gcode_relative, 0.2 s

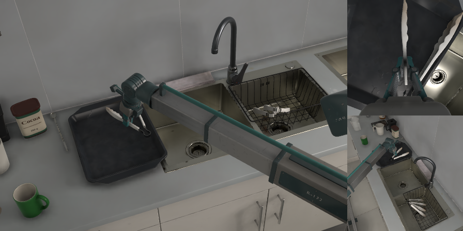R 851 524 231, 28 17 -94, 52 -86 0, 7. Camera -420 678 1398, 71 -19 -67, -31 -95 -6

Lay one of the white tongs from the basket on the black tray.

G91 G1 X-0.4 Y0.8 Z-2.4 A0.0 B0.0 C0.0 S0.0
